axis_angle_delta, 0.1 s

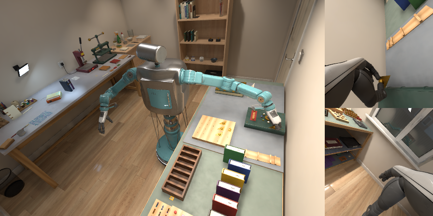R 464 -326 128, 0 0 -100, 100 0 0, 96, tips 15 -12 123, 21 106 124, 4 106 125. L 147 838 88, -15 31 -94, -86 -51 -3, 3, tips 17 -33 107, 19 -58 109, 7 -44 67. Base. Camera 1102 554 1014, -67 -38 -63, -37 92 -15

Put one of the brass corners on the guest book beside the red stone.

right position: 0.0 0.0 0.0
left position: -2.0 4.2 -0.5; rotation: 0.82 0.56 0.10 0.5; gripper: 0.0; thumb: 0.0 -0.2 -0.1; index: 0.1 0.4 -0.2; middle: 0.0 0.0 0.0
base: 0.0 0.0 0.0
